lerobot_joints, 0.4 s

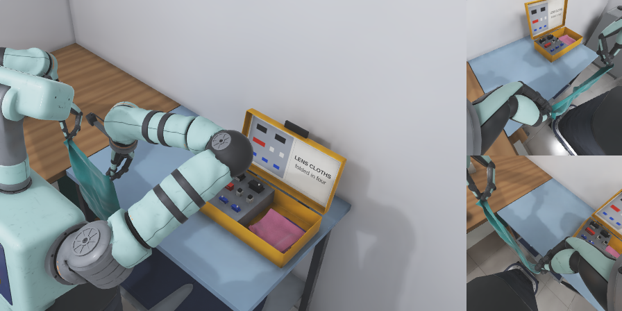R joints 121 48 -82 127 127 -74 125, 289 32 1058, -54 21 -81, 84 14 -52, 0, tips 10 47 102, 17 38 104, 2 42 105. L joints 74 111 -59 133 152 -72 55, 307 239 1053, -58 -42 -70, -82 29 50, 0, tips 11 -39 102, 17 -46 105, 3 -42 103. Torso joints 226. Base. Camera -219 -754 1910, 60 47 -65, 65 -76 6
{"right_j1.pos": 120.8, "right_j2.pos": 48.1, "right_j3.pos": -82.2, "right_j4.pos": 127.5, "right_j5.pos": 126.8, "right_j6.pos": -73.9, "right_j7.pos": 125.2, "right_grip.pos": 0, "right_thumb_x.pos": 9.7, "right_thumb_y.pos": 47.2, "right_thumb_z.pos": 101.8, "right_index_x.pos": 16.8, "right_index_y.pos": 37.8, "right_index_z.pos": 103.6, "right_middle_x.pos": 1.5, "right_middle_y.pos": 42.3, "right_middle_z.pos": 105.0, "left_j1.pos": 73.6, "left_j2.pos": 111.1, "left_j3.pos": -58.9, "left_j4.pos": 133.4, "left_j5.pos": 152.2, "left_j6.pos": -72.3, "left_j7.pos": 55.1, "left_grip.pos": 0, "left_thumb_x.pos": 11.4, "left_thumb_y.pos": -39.1, "left_thumb_z.pos": 101.8, "left_index_x.pos": 16.9, "left_index_y.pos": -46.3, "left_index_z.pos": 104.9, "left_middle_x.pos": 3.3, "left_middle_y.pos": -41.9, "left_middle_z.pos": 103.0, "t1.pos": 226.5, "forward.pos": 0.0, "left.pos": 0.0, "turn_left.pos": 0.0}

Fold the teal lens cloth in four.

{"right_j1.pos": 116.5, "right_j2.pos": 45.6, "right_j3.pos": -85.2, "right_j4.pos": 130.1, "right_j5.pos": 118.1, "right_j6.pos": -69.9, "right_j7.pos": 128.1, "right_grip.pos": 0, "right_thumb_x.pos": 15.5, "right_thumb_y.pos": 62.6, "right_thumb_z.pos": 94.0, "right_index_x.pos": 16.6, "right_index_y.pos": 28.2, "right_index_z.pos": 99.4, "right_middle_x.pos": 4.1, "right_middle_y.pos": 35.3, "right_middle_z.pos": 101.7, "left_j1.pos": 68.5, "left_j2.pos": 110.1, "left_j3.pos": -62.2, "left_j4.pos": 135.7, "left_j5.pos": 145.3, "left_j6.pos": -65.8, "left_j7.pos": 51.4, "left_grip.pos": 0, "left_thumb_x.pos": 14.9, "left_thumb_y.pos": -50.8, "left_thumb_z.pos": 96.4, "left_index_x.pos": 16.8, "left_index_y.pos": -34.4, "left_index_z.pos": 99.6, "left_middle_x.pos": 3.9, "left_middle_y.pos": -40.0, "left_middle_z.pos": 101.5, "t1.pos": 226.5, "forward.pos": 0.0, "left.pos": 0.1, "turn_left.pos": 0.0}
